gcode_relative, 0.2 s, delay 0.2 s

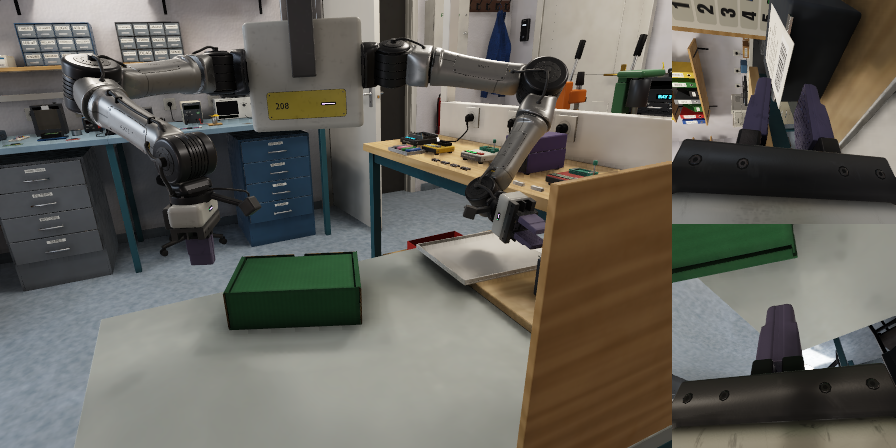R 584 -170 139, 0 0 -100, 100 -2 0, 0. L 480 459 101, 94 28 -20, -19 -6 -98, 24. Camera 1248 66 429, -94 -1 -34, 1 100 -5

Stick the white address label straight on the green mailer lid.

T1 G91 G1 X0.0 Y0.0 Z0.0 A0.0 B0.0 C0.0 S0.3
T2 G91 G1 X14.0 Y3.5 Z-1.0
